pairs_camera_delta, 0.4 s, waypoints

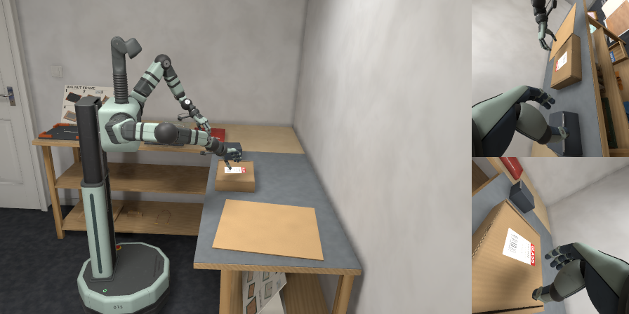R -16 33 1753, 31 83 47, 52 -56 65, 52, tips 7 6 105, 23 73 107, 2 69 107, -11 73 103. L -184 -147 2080, 29 85 44, -70 -13 71, 47, tips 12 -10 105, 20 -69 105, 5 -69 105, -9 -34 55. Base. Camera 831, 5 -92 -38

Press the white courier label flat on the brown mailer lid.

R: position x=-63 y=+12 z=-98 rotation rx=-5.5 ry=-1.4 rz=-0.5 grip=+9 thumb thumb_x=+4 thumb_y=-4 thumb_z=+0 index index_x=-4 index_y=+4 index_z=-2 middle middle_x=+0 middle_y=+6 middle_z=-1 ring ring_x=+0 ring_y=+3 ring_z=-1 | L: position x=+1 y=+0 z=+0 grip=+13 thumb thumb_x=+0 thumb_y=+6 thumb_z=+0 index index_x=+0 index_y=-7 index_z=+0 middle middle_x=+0 middle_y=-6 middle_z=+0 ring ring_x=+0 ring_y=+1 ring_z=+0 | base forward=+0 left=+0 turn_left=+0.0
